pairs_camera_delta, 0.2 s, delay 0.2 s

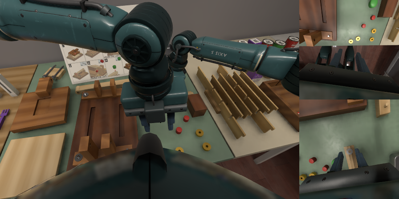R 63 -37 600, -20 65 73, -22 -76 61, 37. L 21 59 338, 13 66 74, 99 -10 -8, 42. Base. Head 0 51. Camera 503, 0 -63 -78

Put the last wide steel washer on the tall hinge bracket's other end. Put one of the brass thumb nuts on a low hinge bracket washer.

R: position x=+0 y=+0 z=+0 | L: position x=+42 y=+71 z=+62 rotation rx=+4.2 ry=+13.5 rz=+22.5 | base forward=+0 left=+0 turn_left=+0.0
